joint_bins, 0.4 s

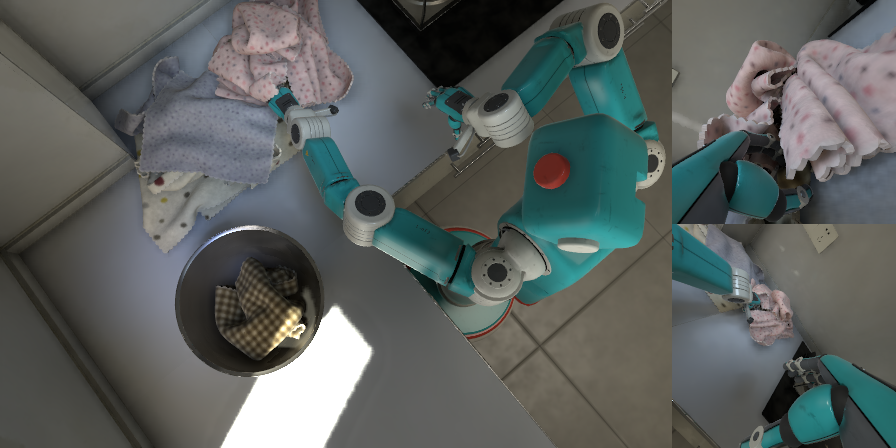R joints 126 11 -77 109 -94 104 -84, 298 40 214, 0 0 -100, 100 0 0, 63, tips 10 -8 81, 14 69 82, 3 70 83, -8 70 80, -19 69 68. L joints 92 28 -107 44 74 -19 31, 568 187 17, 32 -3 -95, -94 8 -32, 26, tips 10 -13 82, 15 -49 83, 4 -48 83, -6 -27 43, -14 -26 39. Torso joints 275. Camera 150 378 1038, 15 -11 -98, -63 -78 -1

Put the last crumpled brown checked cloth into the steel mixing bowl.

128 128 128 127 128 128 127 255 128 128 128 128 128 128 128 128 128 128 128 128 128 128 128 126 126 129 125 130 129 125 109 128 128 128 128 128 128 128 128 128 128 128 128 128 128 128 128
